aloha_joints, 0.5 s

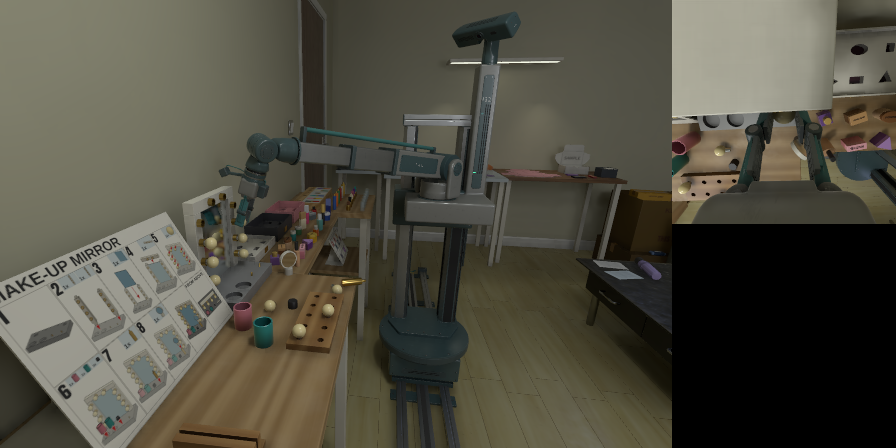R joints 44 98 173 178 -14 -85 46, 627 -632 184, -1 -33 -94, -100 1 0, 26. Torso joints 573. Base. Camera 1605 -189 492, -94 -15 -29, -16 99 1
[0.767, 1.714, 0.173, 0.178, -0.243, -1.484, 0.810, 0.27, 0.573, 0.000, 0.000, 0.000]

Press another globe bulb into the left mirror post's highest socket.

[0.764, 1.727, 0.172, 0.178, -0.243, -1.497, 0.810, 0.43, 0.573, 0.000, 0.000, 0.000]
